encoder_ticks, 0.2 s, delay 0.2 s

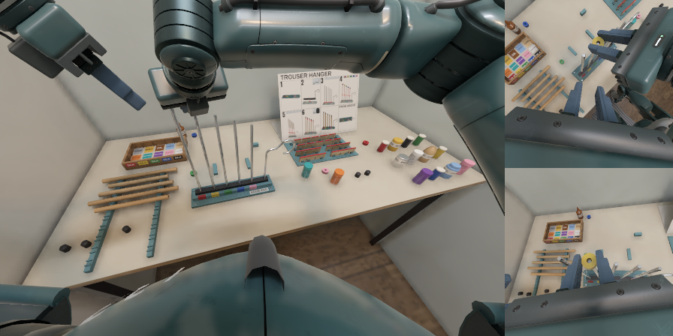R joints 111 2 -86 97 65 -75 -106, 462 153 1119, 66 35 -67, 47 -88 0, 24. L joints 99 62 -53 118 107 -103 22, 385 224 1166, 33 -28 -90, -64 -77 0, 24. Torso joints 359. Base. Head 3 46. Camera 110 4 1288, 70 3 -72, 5 -100 0
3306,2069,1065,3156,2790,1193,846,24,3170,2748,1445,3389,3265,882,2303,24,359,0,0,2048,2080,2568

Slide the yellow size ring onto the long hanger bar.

3252,2067,991,3197,2705,1231,918,0,3170,2748,1445,3389,3265,881,2303,24,358,0,0,2048,2082,2567
